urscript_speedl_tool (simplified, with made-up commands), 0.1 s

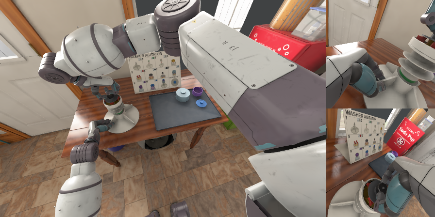R -296 438 438, 1 100 0, 84 -1 55, 14, tips 24 34 133, 26 81 136, 9 55 80. L -343 609 368, 41 59 69, 86 1 -51, 0, tips 21 -45 153, 29 -65 154, 6 -65 154. Base. Head -17 51. Camera 1403, 0 78 63, 100 0 0

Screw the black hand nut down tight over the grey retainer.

right: speedl(in_tool([-0.004, 0.000, -0.001, 0.03, -0.02, 0.01]), a=5)
right: rq_move(255)
right: set_thumb([-0.006, -0.031, 0.012])
right: set_index([-0.006, 0.039, 0.018])
right: set_middle([0.000, 0.000, 0.000])
left: speedl(in_tool([0.000, 0.000, 0.000, 0.00, 0.00, 0.00]), a=5)
left: rq_move(255)
left: set_thumb([0.000, 0.000, 0.000])
left: set_index([0.000, 0.000, 0.000])
left: set_middle([0.000, 0.000, 0.000])
set_base([0.000, 0.000, 0.00])
set_head([0.00, 0.00])
